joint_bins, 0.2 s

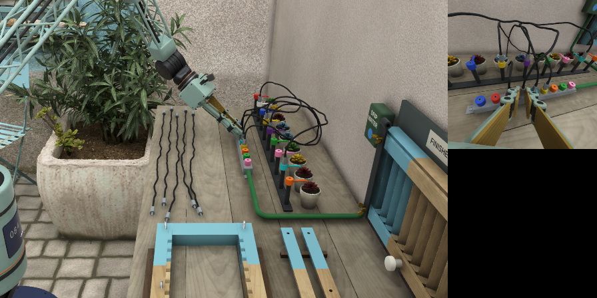R joints -37 41 111 -97 41 143, 847 342 68, 73 -27 -63, -34 -94 1, 14. Torso joints 38. Base. Camera 659 -1164 756, 9 89 -45, 100 -7 5

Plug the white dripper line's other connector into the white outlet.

128 126 128 130 128 125 0 128 128 128 128
